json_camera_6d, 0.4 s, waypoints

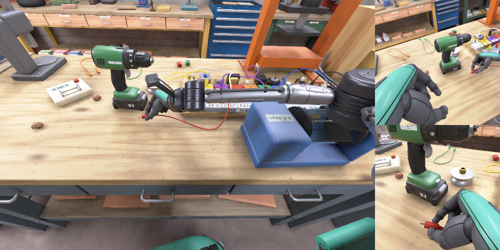R -137 -36 514, -64 59 50, -18 -74 64, 2, tips 17 34 124, 16 57 126, 6 44 66, -10 41 59, -21 41 53. L -383 -76 219, 45 64 62, -7 72 -69, 10, tips 15 -29 124, 15 -65 126, 7 -43 74, -10 -40 66, -22 -39 59. Base. Head -14 40. Camera 399, 3 -68 -73
{"right": {"position": [-0.137, -0.036, 0.514], "rotation": [-0.749, -0.319, -0.580, -0.180, -0.745, 0.642], "gripper": 0.002, "thumb": [0.017, 0.034, 0.124], "index": [0.016, 0.057, 0.126], "middle": [0.006, 0.044, 0.066], "ring": [-0.010, 0.041, 0.059], "little": [-0.021, 0.041, 0.053]}, "left": {"position": [-0.383, -0.076, 0.219], "rotation": [0.891, -0.268, -0.366, -0.067, 0.721, -0.690], "gripper": 0.010, "thumb": [0.015, -0.029, 0.124], "index": [0.015, -0.065, 0.126], "middle": [0.007, -0.043, 0.074], "ring": [-0.010, -0.040, 0.066], "little": [-0.022, -0.039, 0.059]}, "base": [0.000, 0.000, 0.000], "head": [-0.250, 0.702]}

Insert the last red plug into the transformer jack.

{"right": {"position": [-0.131, -0.047, 0.500], "rotation": [-0.775, -0.285, -0.564, -0.190, -0.747, 0.638], "gripper": 0.000, "thumb": [0.017, 0.041, 0.122], "index": [0.017, 0.051, 0.124], "middle": [0.006, 0.044, 0.067], "ring": [-0.010, 0.042, 0.058], "little": [-0.021, 0.041, 0.053]}, "left": {"position": [-0.383, -0.076, 0.219], "rotation": [0.891, -0.268, -0.366, -0.067, 0.721, -0.690], "gripper": 0.010, "thumb": [0.015, -0.029, 0.124], "index": [0.015, -0.064, 0.126], "middle": [0.007, -0.043, 0.074], "ring": [-0.010, -0.041, 0.065], "little": [-0.021, -0.039, 0.059]}, "base": [0.000, 0.000, 0.000], "head": [-0.250, 0.702]}
